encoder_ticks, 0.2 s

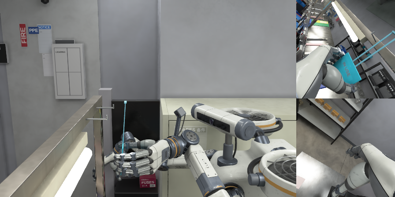R joints 70 30 -35 88 42 -100 29, 562 -185 1388, 0 0 -100, 100 0 0, 96, tips 15 -12 123, 21 106 124, 4 106 125, -13 107 122, -28 104 102. L joints 141 67 -86 117 40 -102 147, 429 347 1751, 100 2 -1, 2 -100 1, 70, tips 16 -3 125, 21 -89 125, 4 -87 125, -13 -90 121, -28 -89 109. Torso joints 886. Camera 345 1038 2045, 1 -98 -21, -100 -1 0
2840,2394,1653,3048,2524,910,2373,96,15,-12,123,21,106,124,4,106,125,-13,107,122,-28,104,102,3655,2805,1074,3377,2504,885,3717,70,16,-3,125,21,-89,125,4,-87,125,-13,-90,121,-28,-89,109,886

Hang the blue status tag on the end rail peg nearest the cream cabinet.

2838,2394,1653,3049,2524,911,2374,96,15,-12,123,21,106,124,4,106,125,-13,107,122,-28,104,102,3660,2744,1066,3390,2514,831,3768,55,16,-17,125,21,-80,126,4,-87,125,-13,-88,122,-27,-87,110,887
